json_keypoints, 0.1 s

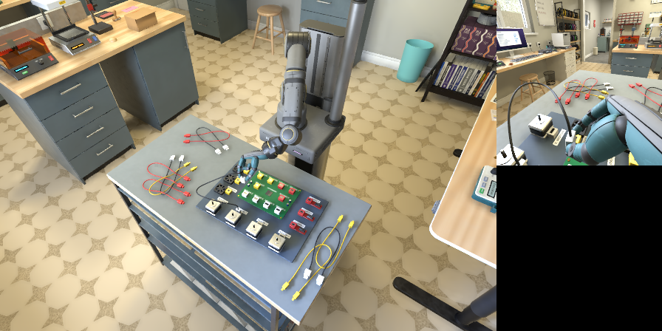R 506 87 967, 71 9 -70, 9 -100 -3, 5, tips 8 28 104, 13 53 105, 6 38 54. Base. Camera 1009 553 1758, -51 -45 -73, -62 78 -5
{"arm": {"points": [420.5, 76.5, 1050.7, 504.5, 99.8, 967.2, 506.8, 74.5, 966.4], "thumb": [8.4, 27.6, 104.2], "index": [13.0, 53.4, 105.1], "middle": [5.8, 37.7, 54.2]}, "base": [0.0, 0.0, 0.000]}

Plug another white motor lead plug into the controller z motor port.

{"arm": {"points": [426.1, 95.1, 1035.9, 507.6, 104.1, 947.8, 507.4, 84.1, 947.8], "thumb": [9.8, 35.2, 102.3], "index": [14.0, 46.6, 103.1], "middle": [5.8, 37.8, 54.3]}, "base": [0.0, 0.1, 0.000]}
